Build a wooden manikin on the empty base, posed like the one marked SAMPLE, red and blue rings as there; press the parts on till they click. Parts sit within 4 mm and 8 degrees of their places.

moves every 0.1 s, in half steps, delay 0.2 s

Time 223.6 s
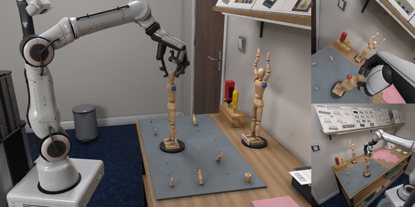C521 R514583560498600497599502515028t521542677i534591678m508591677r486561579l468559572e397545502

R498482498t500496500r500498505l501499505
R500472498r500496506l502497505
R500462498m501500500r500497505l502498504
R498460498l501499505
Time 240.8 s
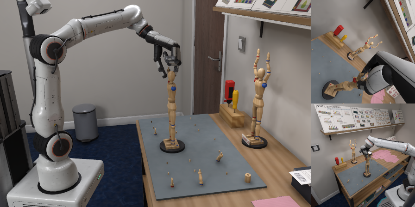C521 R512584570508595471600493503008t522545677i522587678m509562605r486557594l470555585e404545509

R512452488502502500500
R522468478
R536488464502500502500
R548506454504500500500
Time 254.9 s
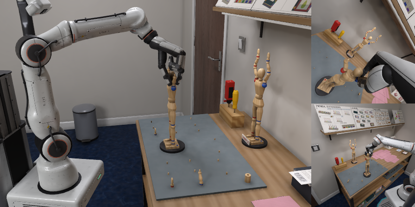C521 R516590550506597478600496508001t521551677i523582678m509563590r486560580l468559573e394545500

Rt500499500m499499510r500495506
Rr500497506l502496505
Rm500500507r500498505l502498506
Rr500500503l501498504
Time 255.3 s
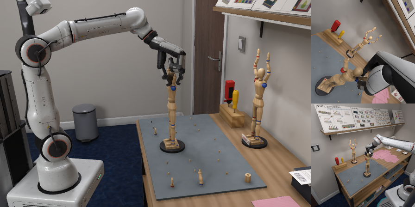C521 R516590550506597478600496508008t521545676i522587678m509561597r486558586l468558578e394545500

Rm500501503r500501502l500500502
Rr500501502l500500502
Rr500501502
hold
R500496498
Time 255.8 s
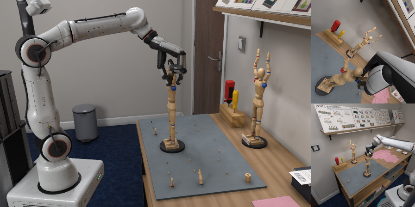C521 R516590550506597478600496508008t521546677i522587678m509562605r486557593l469555584e394545500

R500486498
R498474498
R498454498
R498436498
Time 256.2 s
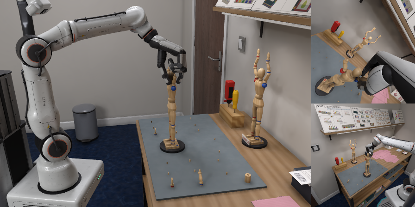C521 R516588550506597478600496508008t521546677i522587678m509562606r486557594l470555585e394545500

R500422500
R500422506
R498434520
R498450536
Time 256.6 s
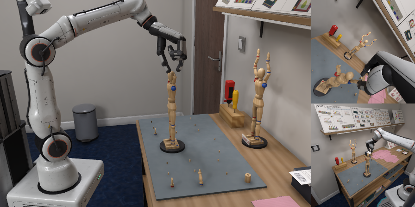C521 R516573551506597479600495508008t521546677i522587678m509562606r486557594l470555585e397545502

R498472556502500502500
R501494572
R501516586502500500500
R499532594
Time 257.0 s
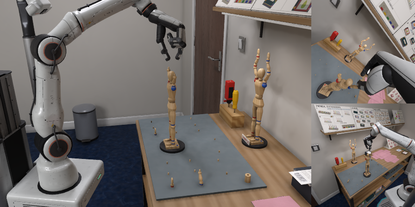C521 R516564561506598479600496508008t521546677i522587678m509562606r486557594l470555585e404545508

R499544594504500500500
R499552590
R499556586504498500500
R499560586
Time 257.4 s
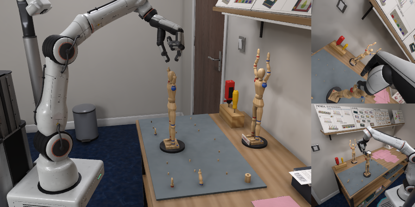C521 R516572582505598480600496507008t521546677i522587678m509562606r486557594l470555585e412547516

R499566582506500498500
R499570578
R499572576506500500500
R499574572
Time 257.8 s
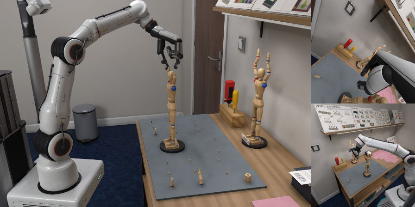C521 R516586601506598482600495507008t521546677i522587678m509562606r486557594l470555585e416550525

R499576566
R499582564506500498500
R500584560
R498588554
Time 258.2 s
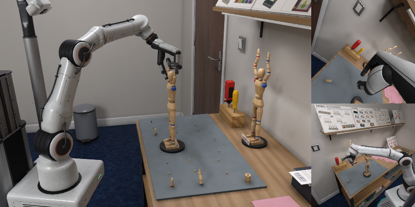C521 R516603617506598484600495507008t521546677i522587678m509562606r486557594l470555585e420554534

R498594548504498500500
R498596540
R498594532504500500500
R498592524
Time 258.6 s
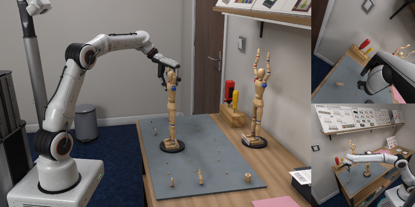C521 R516623629506599485600495507008t521546677i522587678m509562606r486557594l470555585e423559542

R500582514504500498500
R500570508
R500556502
R500544500502500500500
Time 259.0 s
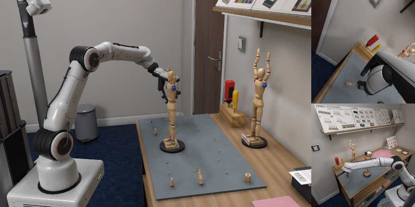C521 R515643634506599487600495507008t521546677i522587678m509562606r486557594l470555585e425562548

R500530498
R500520498
hold
R498500498
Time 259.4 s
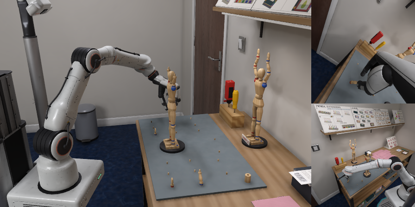C521 R516652635506599488600495507008t521546677i522587678m509562606r486557594l470555585e426564549

hold
hold
R500506498
R500516498
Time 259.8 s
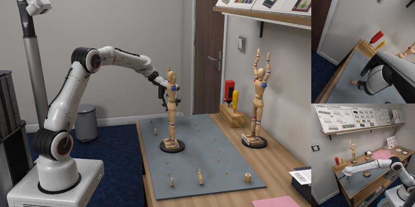C521 R515653635506599488600495507008t521546677i522587678m509562606r486557594l470555585e426564549

R500526498500498500500
R498532498
R498538498502498498500
R498538498
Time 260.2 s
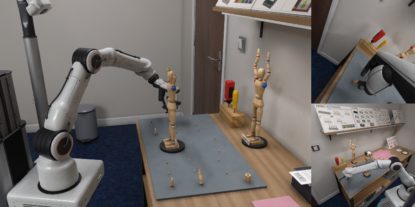C521 R516657635506599488600495508008t521546677i522587678m509562606r486557594l470555585e427565550

R498532498
R500524498
R500516498
R498508498
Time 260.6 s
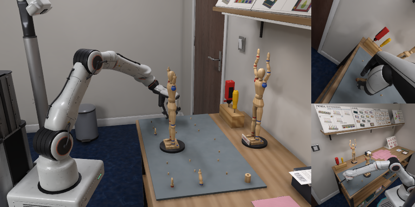C521 R516665635507599488599494509008t521546677i522587678m509562606r486557594l470555585e428566551

hold
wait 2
Rt500505500i500497500
hold
Rt500505500i500496500
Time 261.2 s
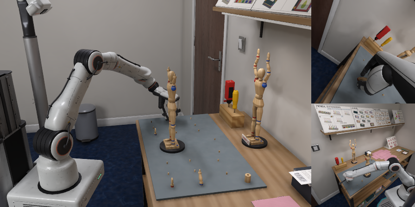C521 R515667635507599488599494509008t521546677i522587678m509562606r486557594l470555585e428567552

Rt500504500i500496500
Rt500504500i500496500
R500498498t500499500i500496500
Rt500503499i500498499m500500499l501500499
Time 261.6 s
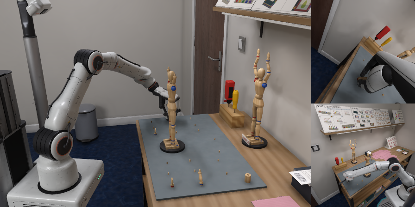C521 R515667635507599488599494509000t521551677i522583678m509562606r486557594l470555585e428567552

Rt501508498i501495498m500500496r500501497l501501497
Rt501509497m500499495r500500496l501501496
Rt500505498i500498499m500500495r500500496l501500496
R500496500494500500500m500500495r500500496l500500496
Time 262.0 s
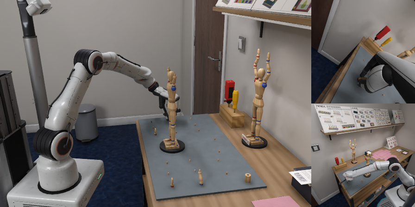C521 R516667635507599489599494509000t521551677i523581678m509562604r486557593l470555584e428567552

R498496504484500498500m500500496r500500496
R498496506482500496500t501505499m500500496r499501497l500501498
R498492504r499501498l500501498
R500486498r500502498
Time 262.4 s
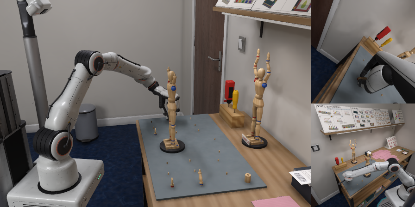C521 R515667635508598483599494509000t521552676i523581677m509562598r486557587l470556578e428569554

R500480496
R500476498
R498474500
R498476498
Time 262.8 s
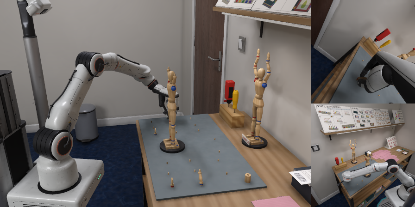C521 R516665635509597479599493509000t521552676i523581678m509562595r486559585l469557577e428570555

R498482498
R500490498
hold
hold
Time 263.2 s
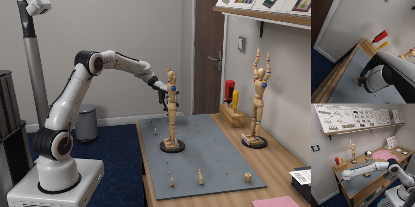C521 R515660635509597479599493509000t521552676i523581678m509562595r486559584l469557577e428568554

R498498498
hold
R498490498
R498480498
R498462496
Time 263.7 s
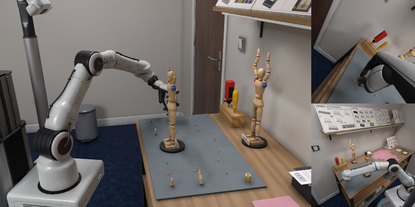C521 R515660635509597479599493509000t521552676i523581678m509562595r486559584l469557577e428568554

R498444492
R500426484
R498416472498502502500
R498406464
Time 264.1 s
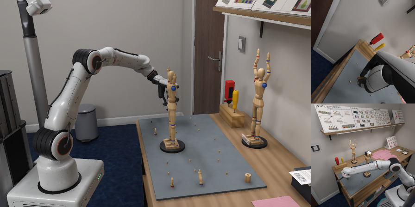C521 R515650635509597479599493509000t521552676i523581678m509562595r486559584l469557577e426566552

R496404456
R496406450t500505499i500496499m500500499r499500499l500501499
R496408444t501506498i501495498m500501497r499501498l500501498
R496410440t501507498i501494498m500501496r500501497l500501498
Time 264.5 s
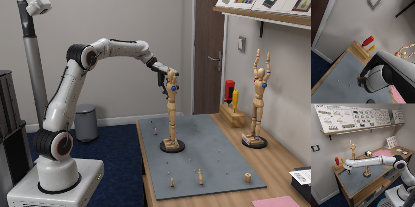C521 R515630626508597479599494509000t521552676i523581678m509562595r486559584l469557576e423560545

R493414438t501508497i501493498m500501496r500501497l501501498
R493416434498502502500t500509497i501492498r500501497l501501498
R495418434m500500498
R495416432l500500499
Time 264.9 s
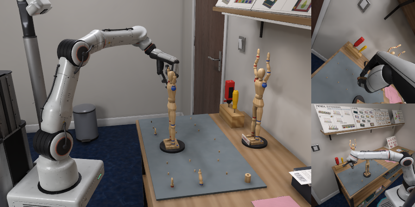C521 R514611613508597479599494509000t522553676i523581677m509564591r486560581l469559574e419553534

R495418428498502500500
R493420426
R493424428
R495428430
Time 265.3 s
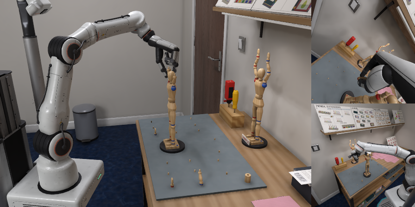C521 R513593598508597479600494507000t521553676i523581678m509564590r486560580l469559572e414549524

R495434434498502502500
R496442442
R496452448
R496464458
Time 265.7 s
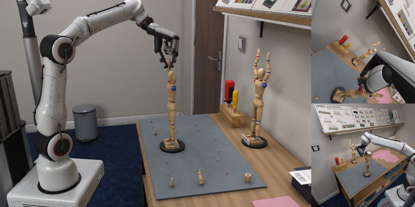C521 R512577584507597479600494507000t521553676i523581678m509564590r486560580l469559572e410547516

R498474466t501507498i501494498m500500499
R498490476t501508498i501493498
R498506488t501505499i501496499
R500510496t501503499i500498499m500499502r500500501l501500501
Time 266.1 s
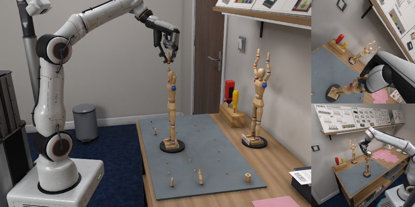C521 R512570575507597478600495507000t521553676i523581678m509564589r486560580l469559572e407546513

Rm500499504r500499503l501499502
Rm500499504l501499503
Rm500500503r500499502
hold
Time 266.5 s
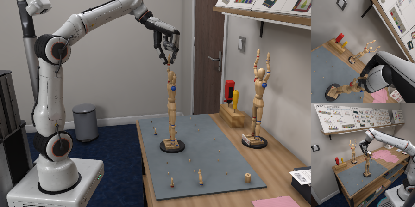C521 R512572575507597478600495507000t522553676i523582678m510563592r486560582l469558574e407546512

R498502498498498500500
R496506498498494498500
R496508500498494498500
R498506498
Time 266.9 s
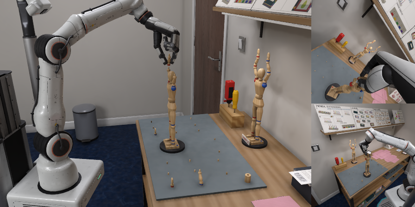C521 R512573575507597477600495508000t522553676i523582678m510563594r486559583l469558575e407546512

R500508498
R500508496
R498506498
R498502498
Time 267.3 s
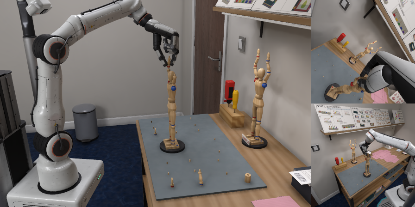C521 R511575575508597476599494510000t522553676i523582678m510563594r486559583l469558575e405545511

hold
hold
R498500498t500506498i501493498
R498502498500498500500t500508498i501491497m499500498r499501499l500500499
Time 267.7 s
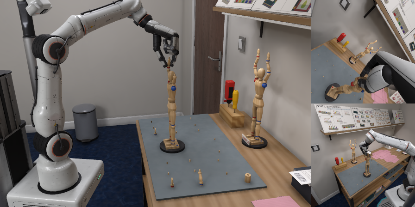C521 R511575575508597476599494510000t522553676i523582678m510563594r486559583l469558575e405545510

R500502498m500501497r499501498l500501498
R500504498500498500500m500501497r500501497l500501498
R498508496m500500497r500501497
R498512496t501508498r500501498l501500499
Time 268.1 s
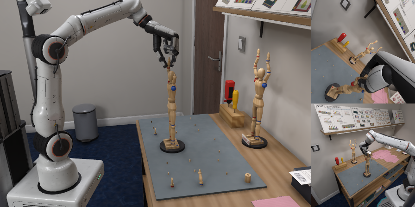C521 R511576575508597476599494511000t521553676i523581677m509564592r485560582l469559574e405545510

R500518496t501510497i502490497m500500499
R500522496t501512496i502488496
Rt502514495i502485495
R500520496t503517494i503483494
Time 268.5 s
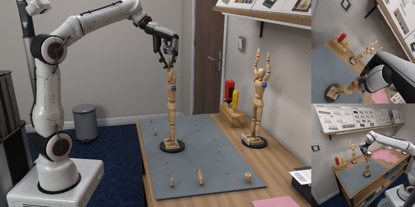C521 R511577575509597477599493512000t521554676i523581677m509564589r486561580l469559573e404545509

Rt503515495i502486495
Rt502514495i502490496
hold
R500500498t502512496
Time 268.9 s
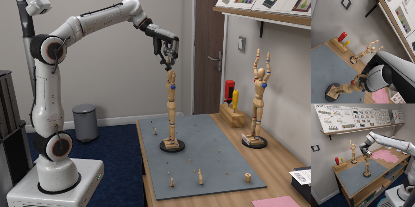C521 R511579574509597476599494511000t521560674i524572675m510564588r486561580l469559573e404545509

Rt501508497i501493497m500500501
R498500500t500503499i500498499
R498500500t500499500i500500499
Ri500501500
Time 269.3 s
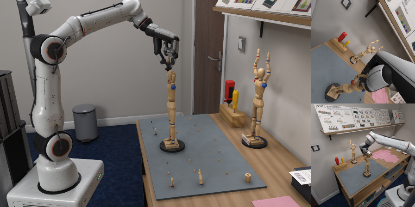C521 R512579574508597476599494511000t521560674i524573675m510564588r486561580l469559573e404545509

Ri500499500
R498500498i500499500
Rt501498500i500502500
hold
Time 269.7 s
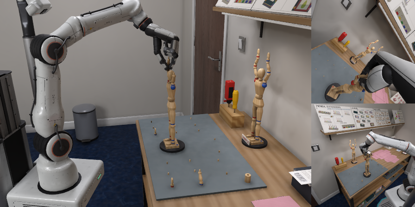C521 R512579574508597476599494511000t520557674i524575676m510564588r486561580l469559573e404545509

Ri500501499
Rm500499500
Rt501499499m500500499
hold
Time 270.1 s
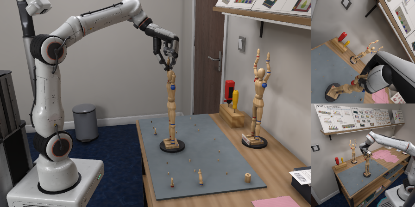C521 R511579574508597476599494511000t520555675i524577675m510564588r486561580l469559573e404545509

Rr501500500l499500500
Ri500499500m500500501
Rt501501500
Rr499500500l501500500
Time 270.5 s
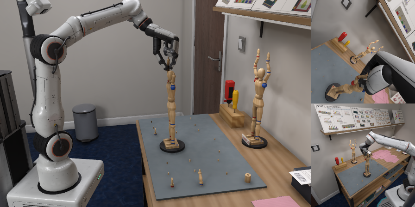C521 R511579574508597476599494511000t520554674i524578675m510565588r487561580l468559573e404545509

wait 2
R498488498t502502500
R498476498i500498499
R498458498i500497499
R500444498
